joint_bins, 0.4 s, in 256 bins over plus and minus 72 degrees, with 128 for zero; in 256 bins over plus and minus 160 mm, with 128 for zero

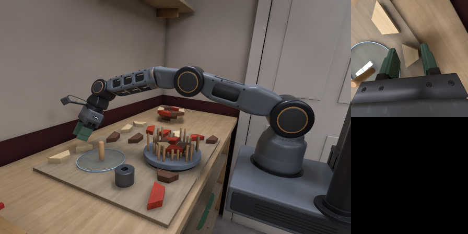R joints -8 70 38 29 58 113, 736 167 74, 23 45 -87, 88 -47 -1, 43. Torso joints 526. Base. Camera 149 664 373, 37 -88 -29, -91 -40 7

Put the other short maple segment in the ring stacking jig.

128 129 127 128 128 128 116 128 128 128 128
